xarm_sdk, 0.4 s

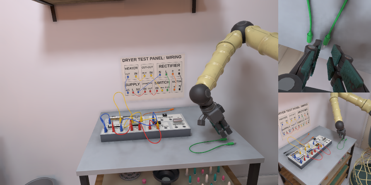R 418 -200 52, -34 -43 -84, 78 -62 0, 24. Camera 176 597 499, 66 -68 -30, -73 -68 -6
arm.set_servo_cartesian([417.6, -199.9, 51.6, -179.7, 33.0, 51.8])
arm.set_gripper_position(181)

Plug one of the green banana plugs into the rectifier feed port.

arm.set_servo_cartesian([416.2, -198.5, 29.0, -179.7, 33.0, 51.3])
